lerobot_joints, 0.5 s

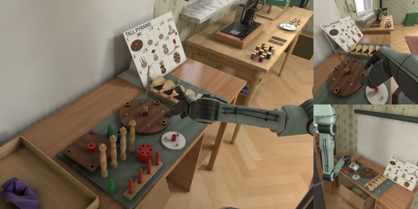R joints -38 -14 108 -48 -82 138, 483 92 137, 65 16 -74, 15 -99 -9, 15, tips 20 32 149, 21 80 150, 8 52 90, -14 48 80. Torso joints 789. Base. Camera 30 777 821, 48 -62 -62, -75 -66 8
{"j1.pos": -38.3, "j2.pos": -13.9, "j3.pos": 107.8, "j4.pos": -48.4, "j5.pos": -81.5, "j6.pos": 138.1, "grip.pos": 13, "thumb_x.pos": 19.6, "thumb_y.pos": 31.8, "thumb_z.pos": 148.9, "index_x.pos": 20.7, "index_y.pos": 80.0, "index_z.pos": 150.1, "middle_x.pos": 8.0, "middle_y.pos": 52.4, "middle_z.pos": 90.0, "ring_x.pos": -13.6, "ring_y.pos": 48.3, "ring_z.pos": 80.0, "t1.pos": 788.7, "forward.pos": 0.0, "left.pos": 0.0, "turn_left.pos": 0.0}

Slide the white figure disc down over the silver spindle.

{"j1.pos": -48.7, "j2.pos": -5.4, "j3.pos": 95.8, "j4.pos": -47.0, "j5.pos": -105.7, "j6.pos": 156.5, "grip.pos": 13, "thumb_x.pos": 19.8, "thumb_y.pos": 31.8, "thumb_z.pos": 149.0, "index_x.pos": 20.6, "index_y.pos": 80.3, "index_z.pos": 150.4, "middle_x.pos": 7.4, "middle_y.pos": 52.5, "middle_z.pos": 89.9, "ring_x.pos": -13.6, "ring_y.pos": 48.3, "ring_z.pos": 80.3, "t1.pos": 788.7, "forward.pos": 0.1, "left.pos": 0.0, "turn_left.pos": 0.0}
